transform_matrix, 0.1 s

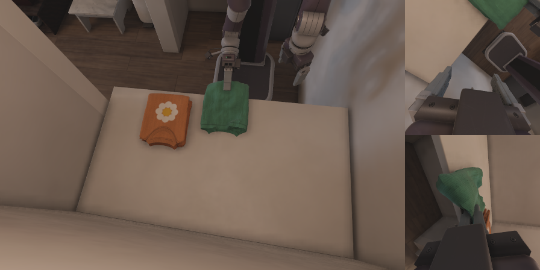R 450 -55 42, 93 5 -36, 36 2 93, 10. L 421 162 150, 0 0 -100, -86 -51 0, 94. Base. Camera 960 9 916, -32 -14 -94, -16 98 -9
right matrix: -0.049 0.358 0.932 0.450 0.999 0.018 0.045 -0.055 -0.001 0.933 -0.359 0.042; gripper: 0.010
left matrix: 0.511 -0.860 -0.001 0.421 -0.860 -0.511 -0.002 0.162 0.001 0.002 -1.000 0.150; gripper: 0.094
base: 0.000 0.000 0.000

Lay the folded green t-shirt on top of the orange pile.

right matrix: -0.066 0.427 0.902 0.453 0.998 0.028 0.060 -0.055 0.000 0.904 -0.428 0.059; gripper: 0.008
left matrix: 0.511 -0.860 -0.001 0.421 -0.860 -0.511 -0.001 0.163 0.000 0.002 -1.000 0.150
